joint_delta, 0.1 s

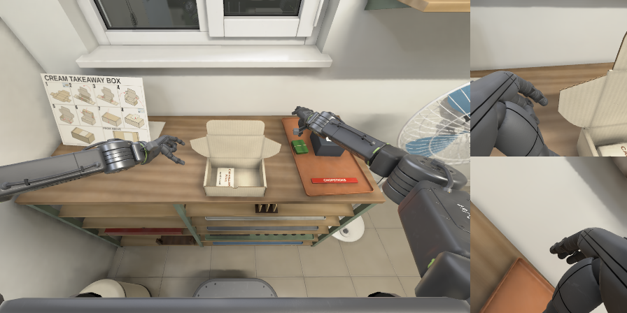R joints 63 36 -79 58 31 -22 46, 735 -269 869, 37 -1 -93, 92 12 37, 81, tips 12 -15 101, 17 92 103, 3 94 103, -11 94 100, -24 92 83. L joints 77 67 -102 116 33 -24 106, 519 177 933, 11 -66 -74, -99 -16 0, 48, tips 13 2 104, 12 -81 105, 5 -37 63, -8 -34 55, -18 -32 50. Torso joints 739. Base. Head 0 52. Camera 130 0 1403, 62 0 -78, 0 -100 0

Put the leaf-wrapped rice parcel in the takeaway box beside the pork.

R527525464519696406369500t500500500i500502498m500500500r500500500l500500500 L499500500499499500501499t500500500m500500500r500500500l500500499 B500500500
